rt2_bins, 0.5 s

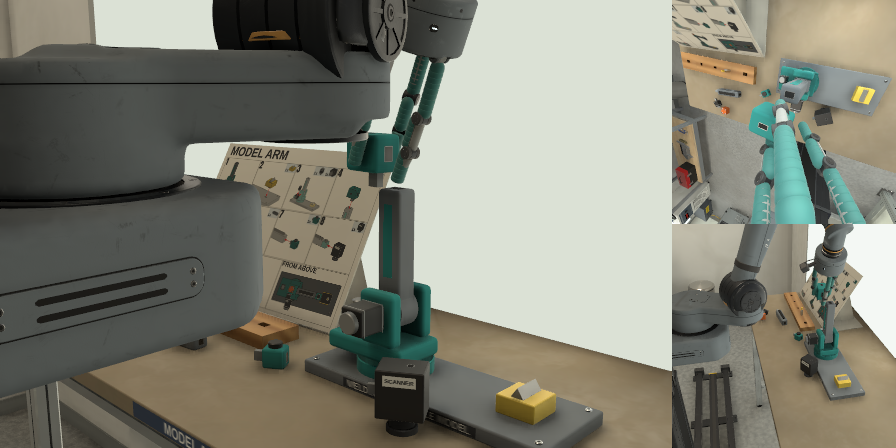R 504 138 291, 4 37 -93, 79 -58 -20, 48. Base. Camera -136 -424 373, 69 70 -19, 71 -71 -1

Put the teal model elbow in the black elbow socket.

0 153 125 127 128 129 151 167 128 128 128
